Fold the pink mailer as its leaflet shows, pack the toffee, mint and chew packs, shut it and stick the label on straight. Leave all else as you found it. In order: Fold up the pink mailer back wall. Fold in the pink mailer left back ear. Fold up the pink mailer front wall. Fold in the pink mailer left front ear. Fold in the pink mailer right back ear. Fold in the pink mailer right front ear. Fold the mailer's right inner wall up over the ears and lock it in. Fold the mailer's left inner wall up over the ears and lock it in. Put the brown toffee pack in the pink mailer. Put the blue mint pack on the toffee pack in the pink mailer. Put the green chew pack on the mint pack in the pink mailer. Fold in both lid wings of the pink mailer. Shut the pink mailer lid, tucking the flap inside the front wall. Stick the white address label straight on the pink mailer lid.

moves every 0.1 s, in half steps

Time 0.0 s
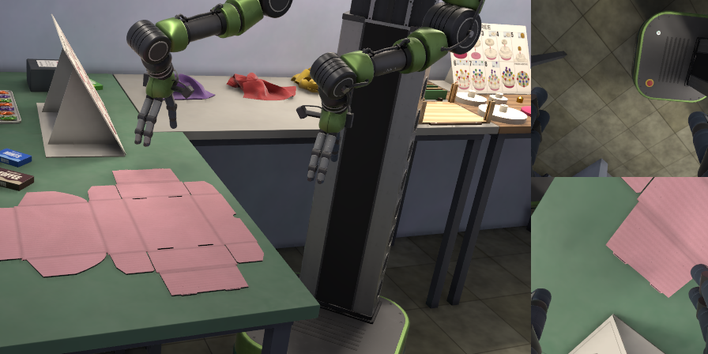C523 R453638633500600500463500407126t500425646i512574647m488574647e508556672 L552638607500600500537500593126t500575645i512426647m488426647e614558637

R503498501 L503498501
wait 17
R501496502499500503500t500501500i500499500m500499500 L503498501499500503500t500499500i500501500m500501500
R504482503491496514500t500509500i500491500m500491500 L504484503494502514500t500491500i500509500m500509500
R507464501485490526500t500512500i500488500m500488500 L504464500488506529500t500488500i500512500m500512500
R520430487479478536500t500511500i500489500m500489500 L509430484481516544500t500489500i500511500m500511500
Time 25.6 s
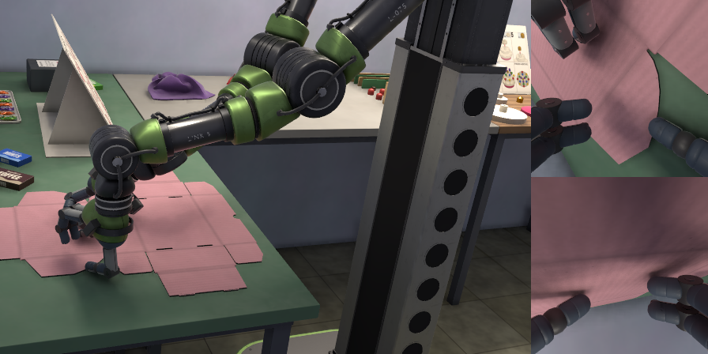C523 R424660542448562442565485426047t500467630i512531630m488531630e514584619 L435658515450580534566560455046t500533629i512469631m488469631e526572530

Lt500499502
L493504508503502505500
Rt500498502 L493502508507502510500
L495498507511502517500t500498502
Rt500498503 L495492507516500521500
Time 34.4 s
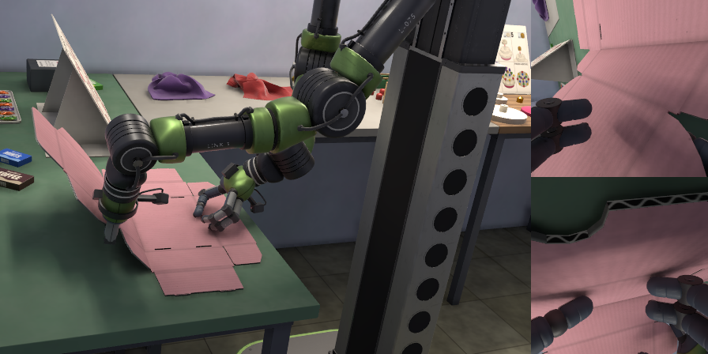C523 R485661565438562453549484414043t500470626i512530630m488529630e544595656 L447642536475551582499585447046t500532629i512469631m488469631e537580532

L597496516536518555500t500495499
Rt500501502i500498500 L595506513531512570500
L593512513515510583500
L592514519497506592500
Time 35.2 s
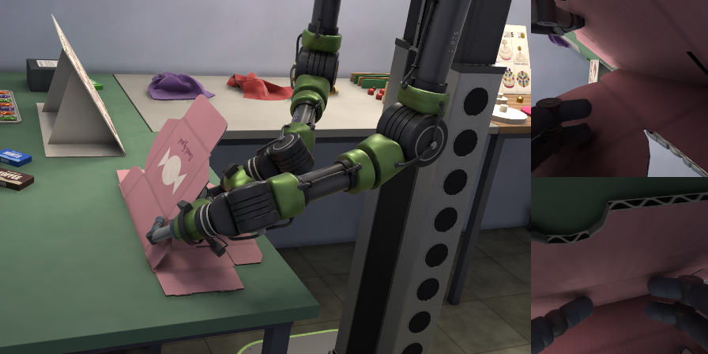C523 R486661565438562453549484414042t500470626i512531630m488528630e544595656 L473646544451529582433548444044t500531629i512469631m488469630e580595547

L546540523454484511500
L535532518468490499500
Rm500501500 L510514510487494493500t500501500m500503500
Rt500500503i500500502 L483492498512498493500
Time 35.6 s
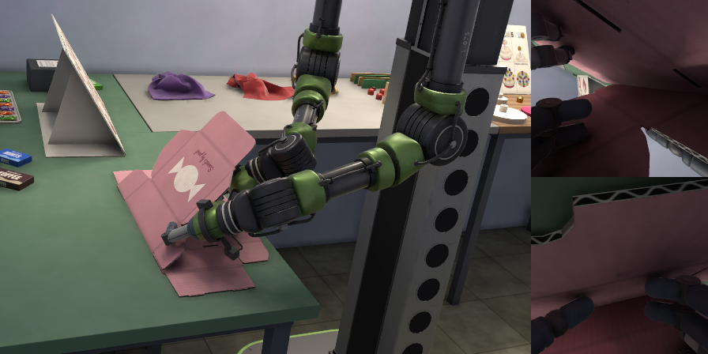C523 R487661565438563453549484414040t500471626i512528628m488528630e544595656 L478649544448538577432536436045t500530630i512469631m488467631e590595553

Rt500499503i500501502 L458476481528502485500t500502500m500505500
Rm500501500 L438470465534508470500
Rt500498503i500501502 L430482445523512458500
Rm500501500 L432504423506512452500t500501500m500499500
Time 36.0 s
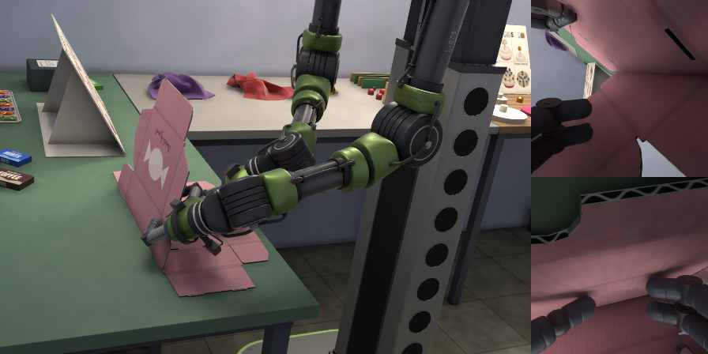C523 R486661565438563453549484414040t500472626i512529629m488529630e544595656 L470645541456531584435554446045t500532630i512469631m488471631e577595545

L447518426494508460500m500499500
L468516449493506474500
hold
Lt500499500
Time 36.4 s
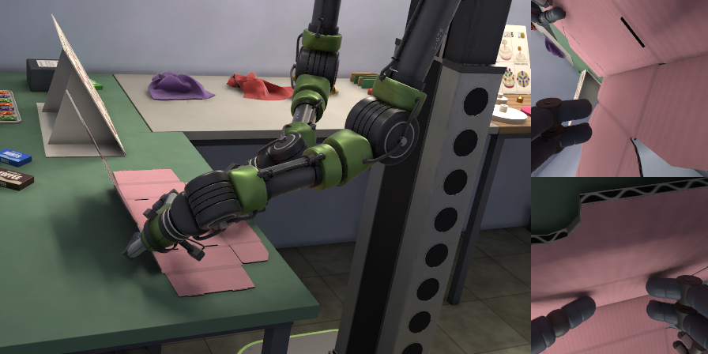C523 R486661565438563453549484414040t500472626i512529629m488530630e544595657 L463648531466540585444564447046t500533630i512469631m488470631e563591537

Rt500497503i500501502
hold
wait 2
L497502499
L496504500
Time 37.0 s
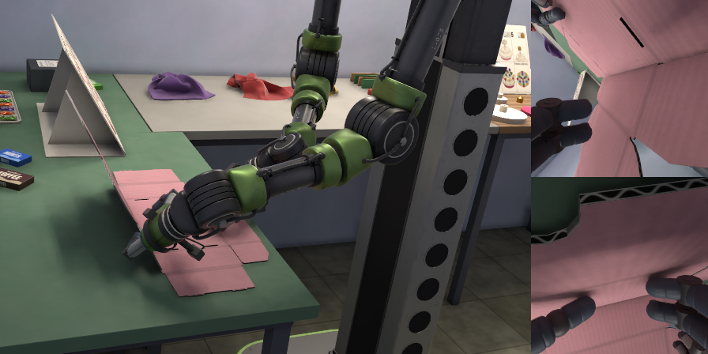C523 R486661565438563453549484414040t500472626i512529628m488530630e544595656 L463648531466540585444563447045t500532630i512469631m488470631e563591537

Lt500499500
hold
hold
L511522465496496497500
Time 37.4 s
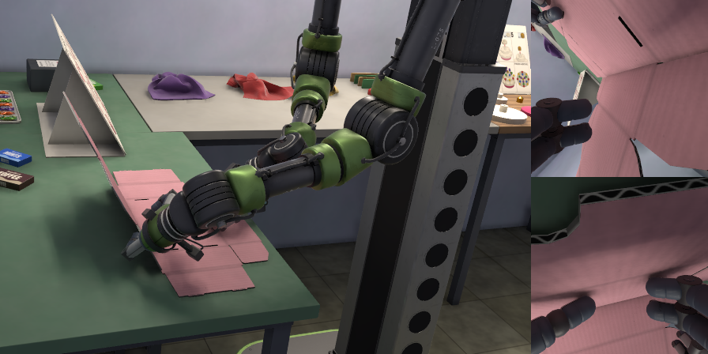C523 R486661565438563453549484414040t500472626i512529628m488530630e544595656 L463648531466540585444563447045t500531630i512469631m488470631e562591537

L523538438494494494500
L522536440494494494500
L512522464
hold
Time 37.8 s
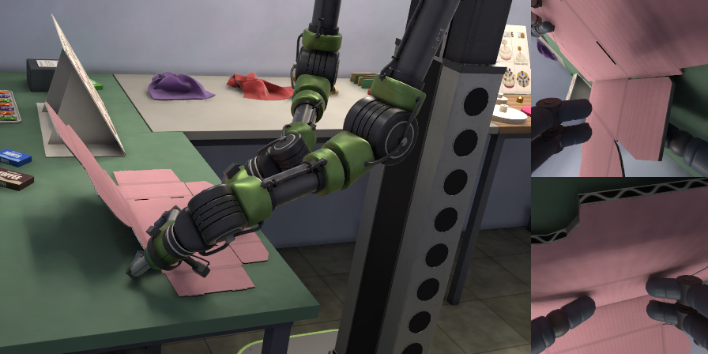C523 R486661565438563453549484414041t500472626i512529628m488530630e544595656 L466653523464543583447563444044t500531630i512469631m488470631e562591534

L500504496
hold
hold
L495500487497474495500
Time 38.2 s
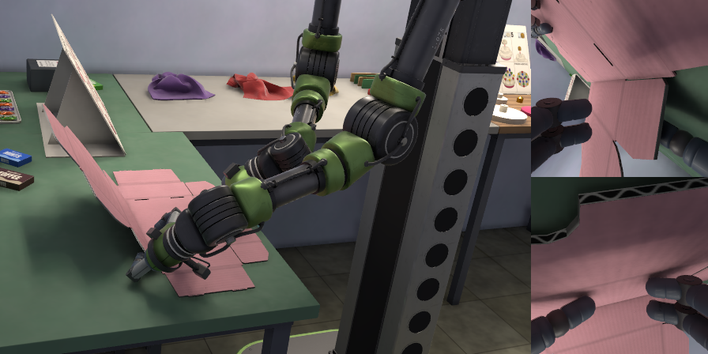C523 R486661565438563453549484414041t500472626i512529628m488530630e544595656 L466653522464544583447563443044t500531630i512469631m488470631e562591534

L489498474496446488500
L487496466494426485500
L483494464498422483500
L480490459521434468500
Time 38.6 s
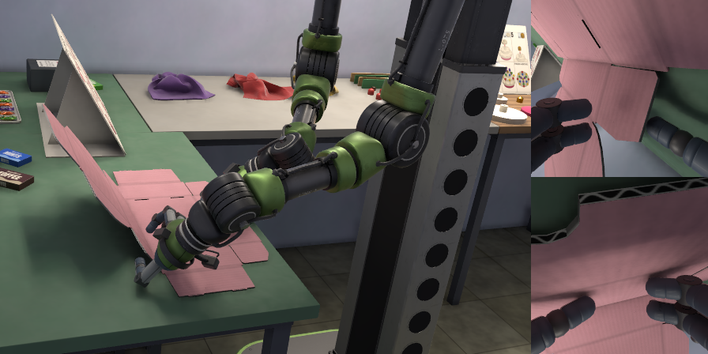C523 R486661565438563453549484414041t500472626i512529628m488530630e544595656 L464653518442549565475565428044t500531630i512469631m488470631e570593540

L476488451553448451500t500501500
L472486447579458440500
L473486446589462437500
L476484451588466439500
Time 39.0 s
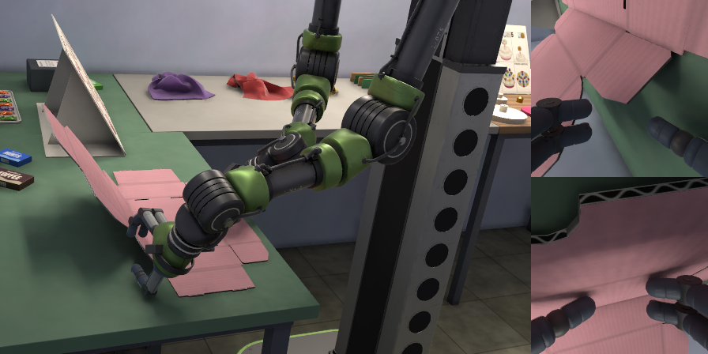C523 R486661565438563453549483414040t500472626i512529628m488530630e544595656 L460651511438545564510585449045t500532630i512469631m488470631e558589531

L479484457582470442500
L475486475568472450500
L462492502552470456500
L451500526537468462500
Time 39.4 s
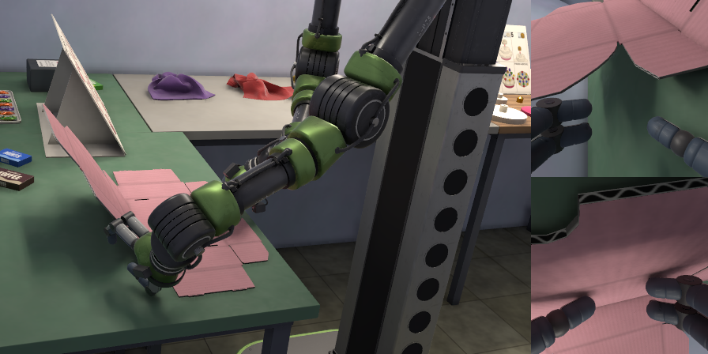C523 R486661565438563453548484414041t500472626i512529628m488530630e544595656 L455648505437533570546589499045t500532630i512469631m488470631e542577515

L445506541529466464500
Ri500501502 L451500553521482471500
L468486563513512482500
L486472576503544494500
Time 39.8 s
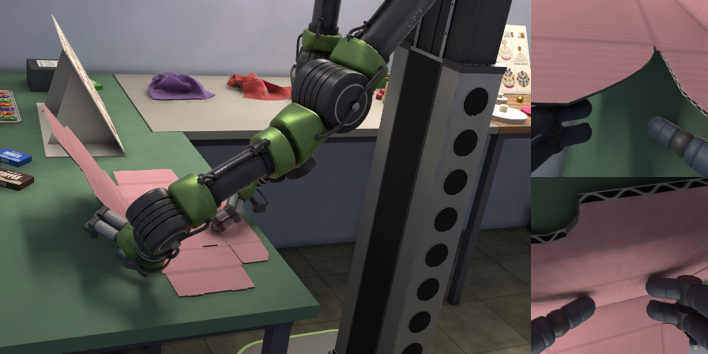C523 R486661565438563453549484414041t500472626i512529628m488530630e544595656 L448648513436535568560578516045t500532630i512469631m488470631e534572515

L503468589492568506500
L518470597488582516500
L533474596488590524500
L544480578495584525500
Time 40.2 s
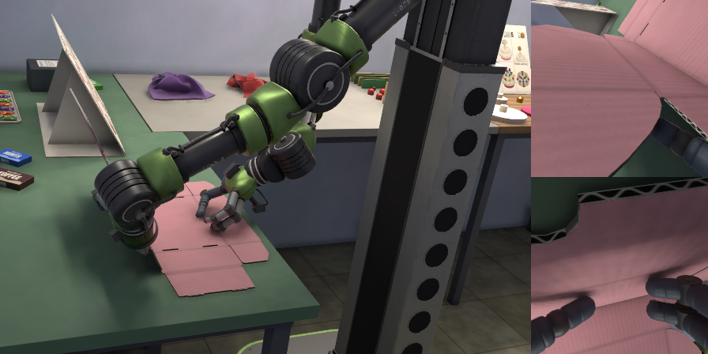C523 R486661565438563453549484414041t500472626i512529628m488530630e544595656 L450643529467536587555582487045t500532630i512469631m488470631e525565518

L546484552501568520500
L551492536504554520500
L556500533509548529500
L556510533502540533500
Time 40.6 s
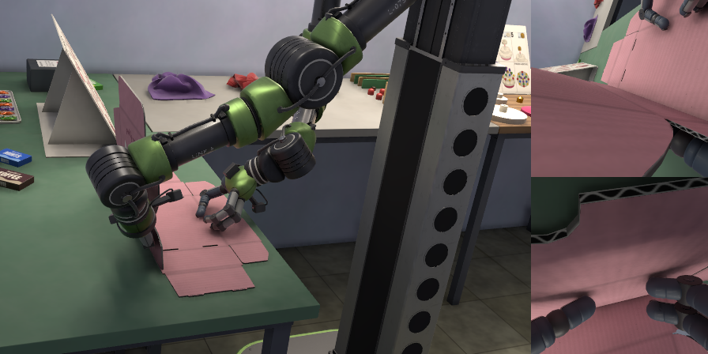C523 R486661565438563453549483414040t500472626i512529628m488530630e544595656 L459641537495532595536589472045t500532630i512469630m488470631e524567522

L547512532485524526500
L537514528468506517500
L529514525459494513500
L527514524456490512500
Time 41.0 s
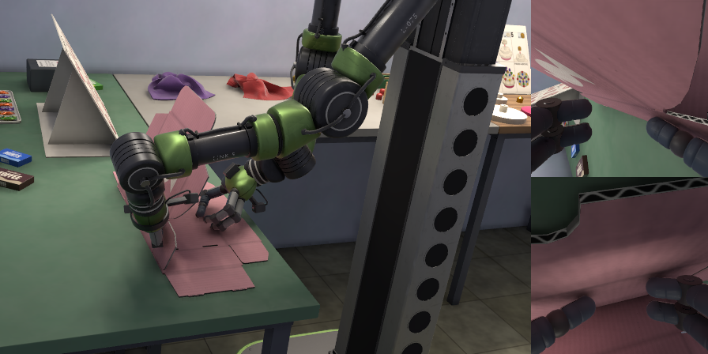C523 R486661565438563453549483414040t500472626i512529628m488530630e544595656 L466643542499545589521588457044t500531629i512469630m488470631e539581531

L532522526455494517500
L542532527452502525500
L545538526456512528500
L544540522464518526500
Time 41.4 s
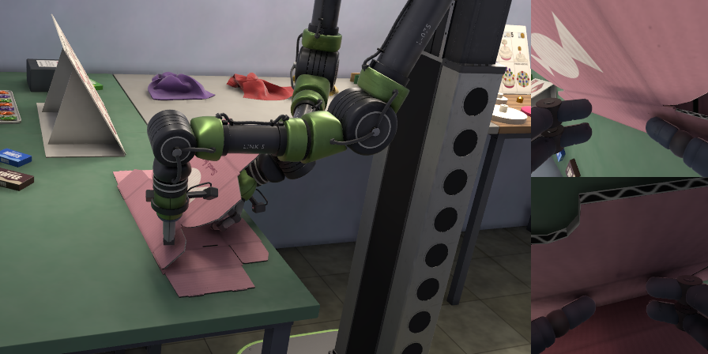C523 R486661565438563453549483414040t500472626i512529628m488530630e544595656 L471648545492566574510575434043t500530629i512469630m488470631e556590541

L537542519474518519500
L534544516482514512500t500504502
L529540516489508506500t500507504
Lt500509505
